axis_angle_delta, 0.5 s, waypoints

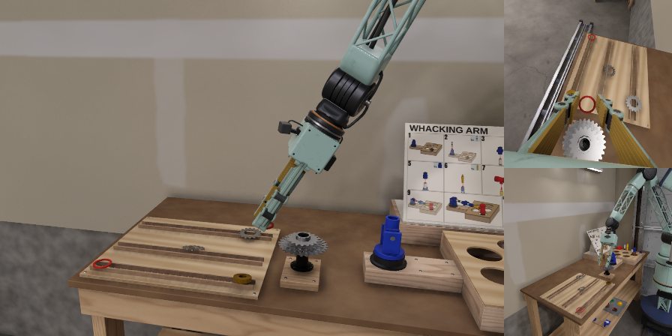R 406 658 152, -6 51 -86, 99 13 1, 43. Base. Camera -468 508 519, 94 19 -27, 20 -98 1

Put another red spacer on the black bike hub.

position: 1.7 -8.8 -1.2; rotation: -0.45 0.12 -0.89 2.3; gripper: 3.3
base: 0.0 -0.1 0.0
